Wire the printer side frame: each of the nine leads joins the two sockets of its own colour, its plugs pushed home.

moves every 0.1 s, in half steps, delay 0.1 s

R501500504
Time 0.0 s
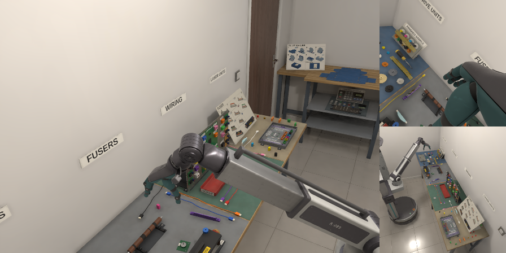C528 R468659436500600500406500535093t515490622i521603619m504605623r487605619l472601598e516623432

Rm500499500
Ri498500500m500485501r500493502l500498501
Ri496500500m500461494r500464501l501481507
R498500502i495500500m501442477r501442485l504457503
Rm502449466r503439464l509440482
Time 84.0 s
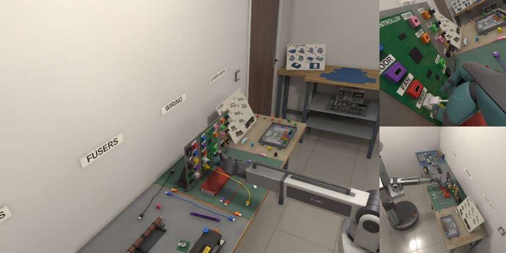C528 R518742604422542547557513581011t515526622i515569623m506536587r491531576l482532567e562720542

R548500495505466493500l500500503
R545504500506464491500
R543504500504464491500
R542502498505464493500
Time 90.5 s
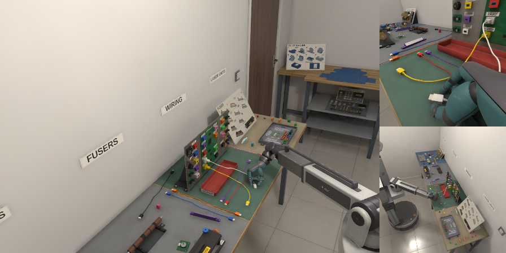C528 R577770580495576436400500508010t518527622i515568623m506536587r491531578l482532570e616731590

Ri500494499
R497510494t497506499
hold
Ri500498500
Ri500499500
hold
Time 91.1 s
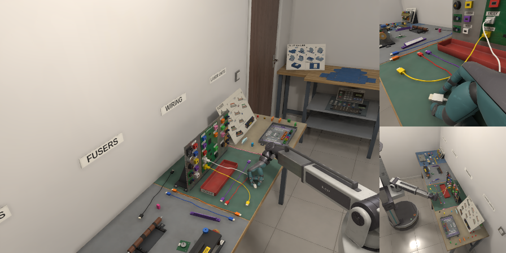C528 R577770580495576436400500508007t518529622i515565623m506536587r491531578l482532570e616731590

Rt497506499i500496499
Ri501495499
Rt497501499i500496499
Ri500499500
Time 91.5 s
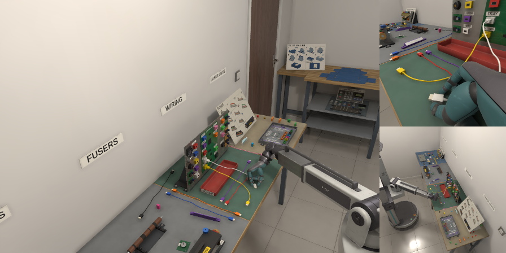C528 R577771580495576436400500508005t518530622i516564622m506536587r491531578l482532570e616731590

Ri500501500
Rt497500500
Ri500501500
Ri500502500
Rt497499500
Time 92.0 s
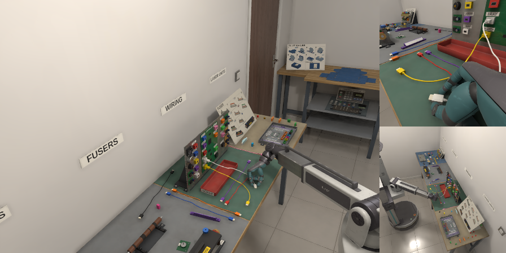C528 R577771580495577436400500508005t518529622i516564622m506536587r491531578l482532570e617731590

hold
Ri499503501
hold
Rt497503500i499504501
Rt498511497i500496499m500499497r500499497l501500498
Rt499518495i502489497m501498496r500499496l502499496
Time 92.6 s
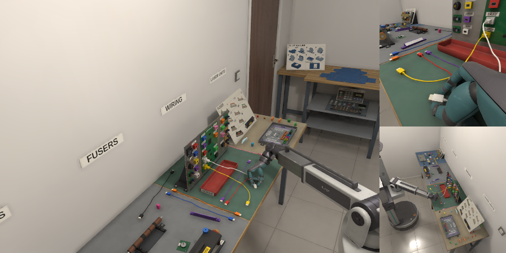C528 R577771580494577436400500508005t518530622i516563622m506536587r491531578l482532570e617731590

Rt499518495i502487497m501498496r500499496
Rt500512496m500498496r500499496l502499496
Rm500498496r500499496l501499496
R499506496t499513495i501485496m500498496r500499496l501499496
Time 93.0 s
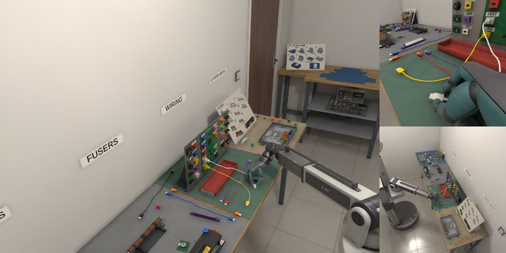C528 R577771580494577436400499508000t518537620i516563622m507534582r491530575l483531566e617731590

R499496496t499514496m500499496r500499496l501499496
R497484496i502485496m500499496r500499496l501500497
R498466498t501512496i502486496m500499496r500499496l500500497
R498458500t501507498i501492498m500499496r500499496
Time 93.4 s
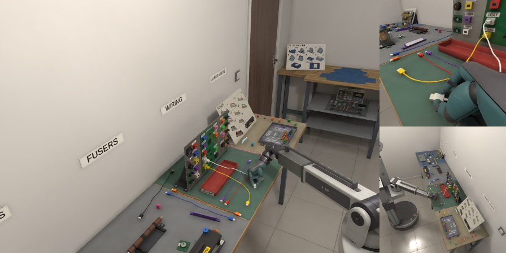C528 R577769579495577436400500508000t516537621i516563622m507532577r492529570l484530560e617730589

R500466500t501506498i501494499r500500496l500501499
R498478500m500500498
R498490500m500501498
Rr500501498
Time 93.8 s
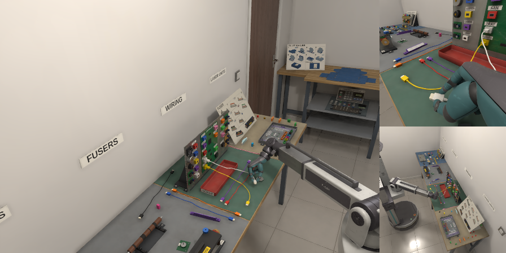C528 R577762579495577436400500508000t517536622i516563622m507532573r492529566l483531558e617724589

hold
hold
R486500501500510500500t501508497i501493498r500500498
R472498501500520500500i501492498m500500499r500500497
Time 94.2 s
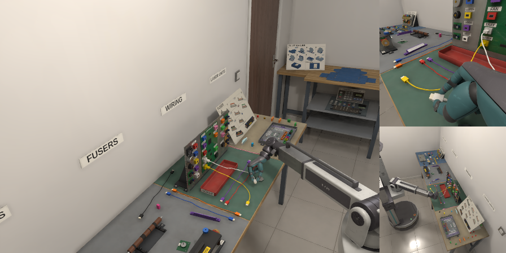C528 R576762580493577436401500511000t517536622i516563622m507532572r492529566l483531558e617724588

R463496499500530500500m500500498
R459496499500534500500t500508497l501500500
R457496500500536500500t500510496i501490498
R457496500500538500500t501512495i502488497
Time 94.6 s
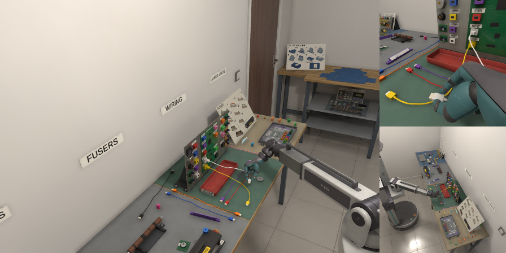C528 R568761580481576438405500531000t517536622i516563622m507533571r492529565l483531557e616723583

R459496499502538502500t501514494i502485496
R461496497502536502500t501515494i503483496
R463496497500536500500t501518493i503481495
R461498499500538500500t501518492i503480494
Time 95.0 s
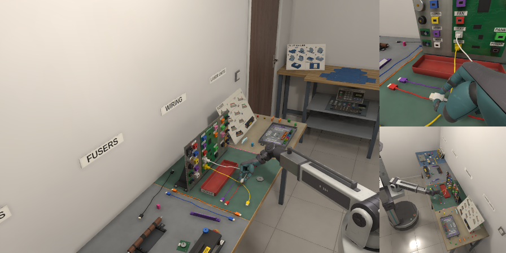C528 R558760580463576447418500558000t517536622i516562622m507532570r492529565l483531557e612722570

R461498499502538500500t502520491i503482494
R463498497502538500500
R463496499500538500500
R463496499500536500500
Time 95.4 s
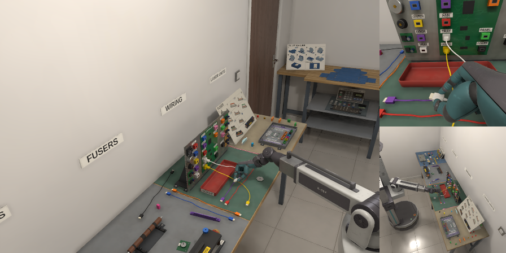C528 R550759580450577460438501578000t517537621i517562622m507532570r492529565l483531557e608721559

R463498497502536500500
R463498497502536500500t501515494i501484496m500500499
R463496497500536500500t502517493i502482495
R463496499500538500500t502518492i503480494
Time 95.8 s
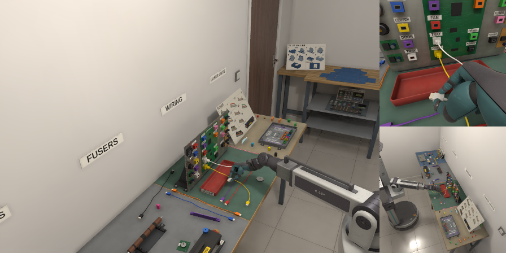C528 R542758580441577475461501592000t517537621i516562622m507532570r492529565l483531557e600720549

R463496499500538500500t502517493i503483495
R461496497500536500500t501515494i502485496
R461498497500536500500t501517493i501483495
R459498497502536500500t501515494i501485496
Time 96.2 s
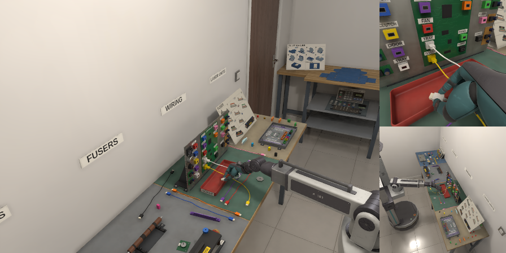C528 R534758580437577489484501599000t517537621i516563622m507532570r492529565l483531557e592720542

R459496497502536500500t502517493i503483495
R459496497500538500500t501515494i502485496
R459496499500538500500t501512495i502487497
R457498500500538500500t500510496i501489497
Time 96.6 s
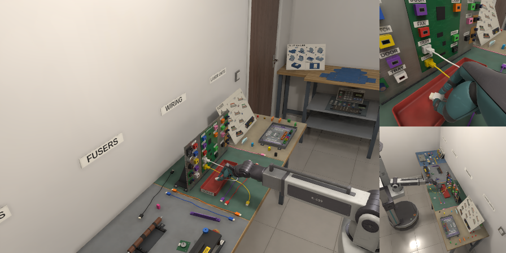C528 R524756580437577509515500599000t518537621i516563622m507532570r492529565l483531557e575719532

R455498500500538500500t500512495i502486497
R453496500500536502500t501514494i503484496
R453496500500536502500t500513495i502486497
R451496501500534500500t500511496i501489498
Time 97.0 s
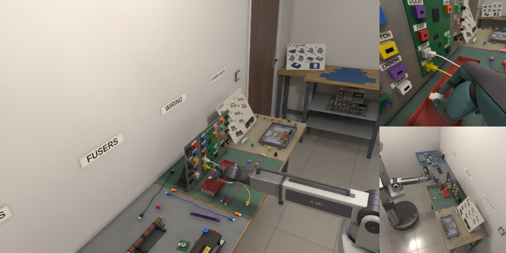C528 R515756580441576526541500591000t518537621i516563622m507532570r492529565l483531557e557719528

R449498509500526500500t500508497i501493498
R448502517500516500500
R461504519
R476504514
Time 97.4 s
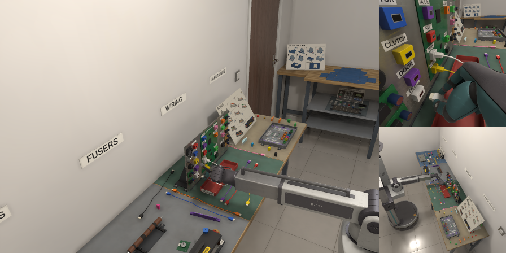C528 R506756583445577534553500585000t517536622i516562622m507532570r492529565l483531557e544718529

R489502508500500500500
hold
hold
hold
hold
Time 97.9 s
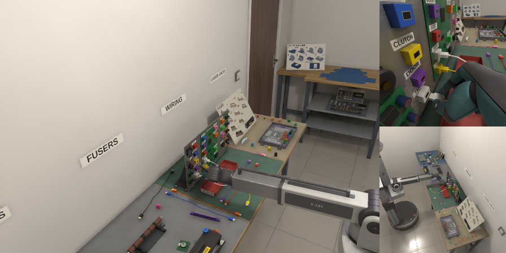C528 R504756584446577534553500585000t517536622i516562622m507532570r492529565l483531557e541719530

hold
R500500502
hold
R500500502
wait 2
R494504503504506497500
R491506506506510497500
R489504506
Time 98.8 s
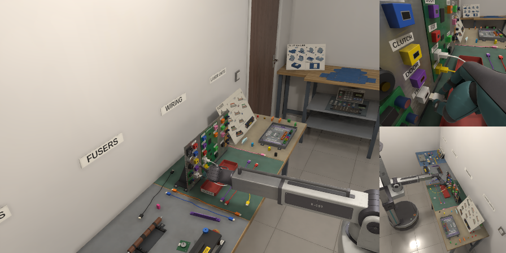C528 R503756584447577536555499584000t517536622i516562622m507532570r492529565l483531557e540719530

R493502505
R496500503
R496500503500500498500
R494500503501500496500
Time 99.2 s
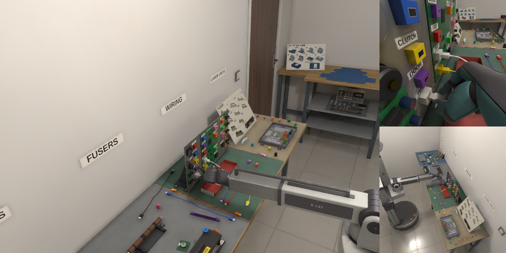C528 R502757585448576538557497582000t517536621i516562622m507532570r492529565l483531557e537720531

R494500503501500494500
R496500503500496498500t502512496i501491498
R499502504497492507500t502514494i501489497
R501504504497498515500t503516494i502487497
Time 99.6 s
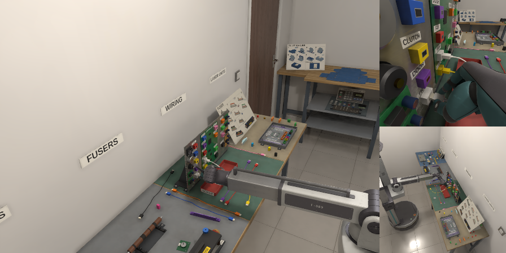C528 R502756586450578538556495583000t517536621i516563622m507532570r492529565l483531557e536720531

R498504502499506516500t502516493i502484496
R496502501500510510500t503518492i503481495
R496500499500510500500t503519491i503481494
R494498501502502489500
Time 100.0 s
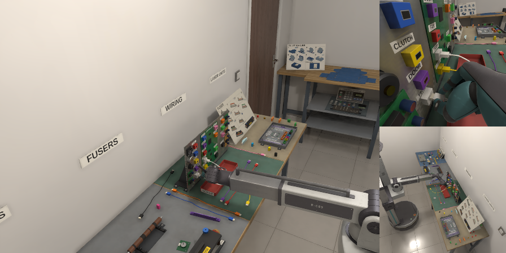C528 R502757586444573539559502581000t517537621i516562622m507532570r492529565l483531557e537721531

R494498503503494485500
R499500504
R499502504501498504500
R499502504499500506500
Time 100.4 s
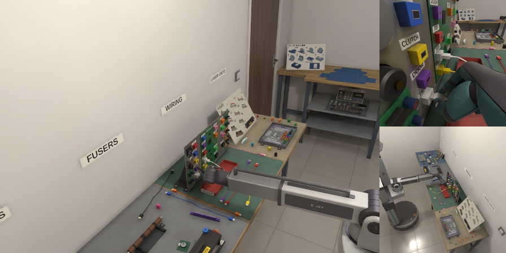C528 R501756586448576539557497582000t517538621i516563622m507532570r492529565l483531557e536720531

R498502502
hold
hold
R496500501500504500500
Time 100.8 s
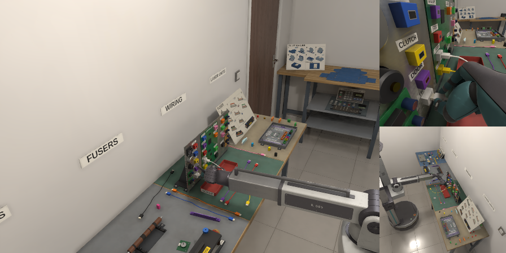C528 R501756586447575539557498582000t517538621i516563622m507532570r492529565l483531557e537720531

R495500497502510502500
R495502495507512505500
R495504497511510506500
R498504502505498505500
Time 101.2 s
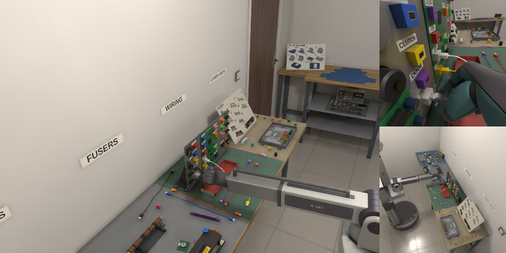C528 R501756585448573545563497578000t518538620i516564622m507532570r492529565l483531557e534723528

R499502506495488505500
R497496507487492498500t501517492
R495496505484502491500
R492498503495508493500
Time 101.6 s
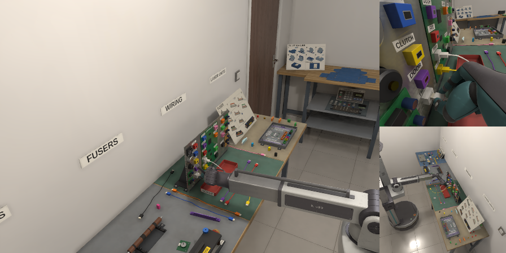C528 R501756585446574540560500580000t517539620i516564622m507532570r492529565l483531557e535720531

R494502501508508497500
R496504503509502503500
R497502505503496506500
R499502504501494504500
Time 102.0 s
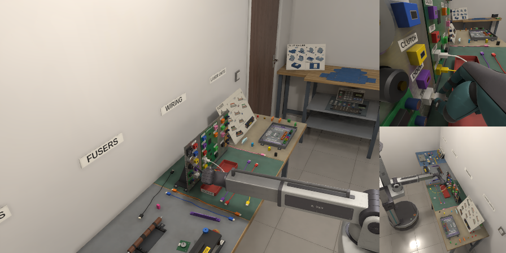C528 R501756585448574543563498578000t516539620i515564622m507532570r492529565l483531557e534721530

hold
R496502503
hold
R496502503500500502500
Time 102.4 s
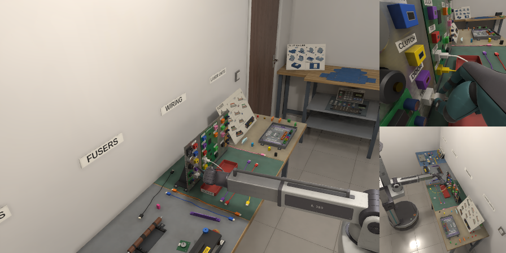C528 R501756585447573542561498579000t516539620i515564622m507532570r492529565l483531557e535721530

R496504501511504506500
R498506498523506512500
R498506498523504516500
R498506500518500519500
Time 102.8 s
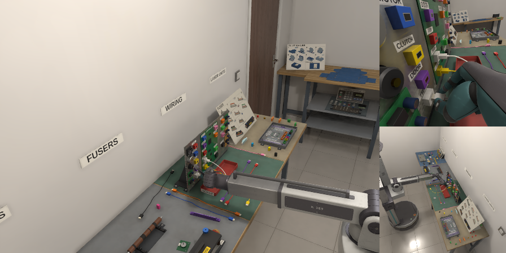C528 R501757585444565551564494577000t516539620i515564622m507532570r492529565l483531557e536727526

R498504500516500520500t501516493
R498504500516500520500
R498504500515500518500
R496504501515502516500
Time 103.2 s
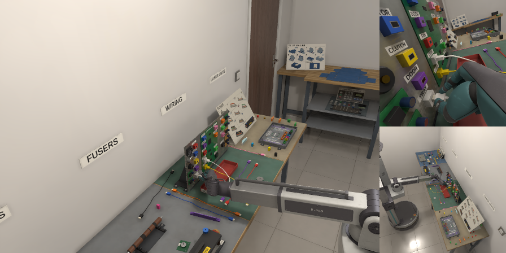C528 R501757585436551558565494576000t515539620i515564622m507532570r492529565l483531557e539734523

R494504501515506514500
R494504501512506510500
R495502505505496505500
R497500507496488501500
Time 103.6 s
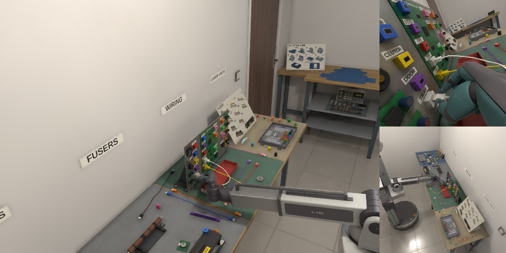C528 R501757585435540564568493573000t515539620i515564622m507532570r492529565l483531557e538738522

R495498505487500498500
R491496504483512497500
R491498504489506498500
R495502507498492500500
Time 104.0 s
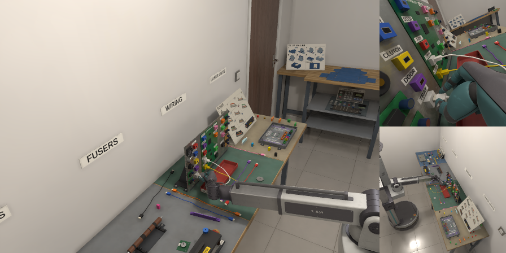C528 R500757585436546561568498573000t514539620i515564622m507532570r492529565l483531557e537734523

R497504507511486504500
R495506505515488505500
R492504503505502505500
R490502502492514503500
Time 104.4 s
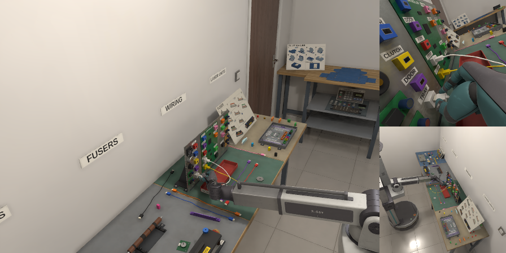C528 R501757585431541560564495577000t514539620i515564622m507532570r492529565l483531557e540737523

R491500504492508499500
R493500505499496496500
hold
R495502505502496498500
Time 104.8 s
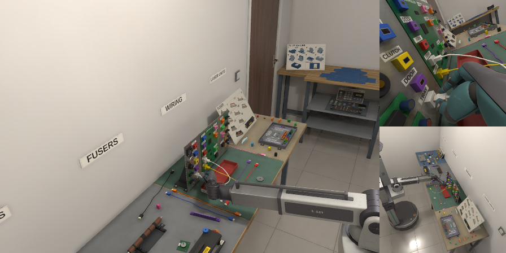C528 R500757585433543561566497575000t513539620i515564622m507532570r492529565l483531557e539736523

hold
hold
R490502502501514506500
R488502502504524509500
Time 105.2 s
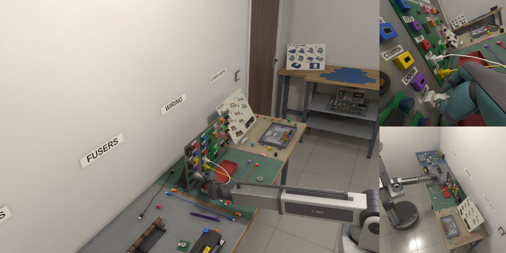C528 R501757585434543561566496575000t513539620i515564622m507532570r492529565l483531557e538736523

R489502504501510506500
R491500508496492501500
R491498508487500498500
R489498506481512497500
